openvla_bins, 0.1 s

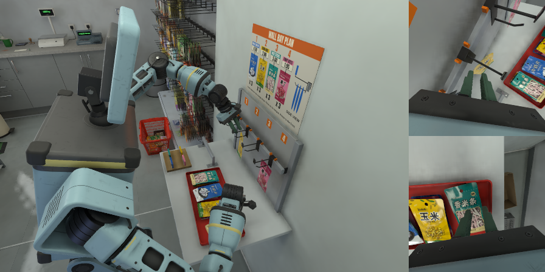R 99 375 893, 0 80 59, 37 55 -75, 25. L 163 -32 1078, 49 77 42, -77 60 -21, 17. Base. Camera 1674, 0 -80 -59

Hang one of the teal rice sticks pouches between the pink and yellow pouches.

128 132 131 128 128 128 57 128 128 128 128 128 128 40 128 128 128
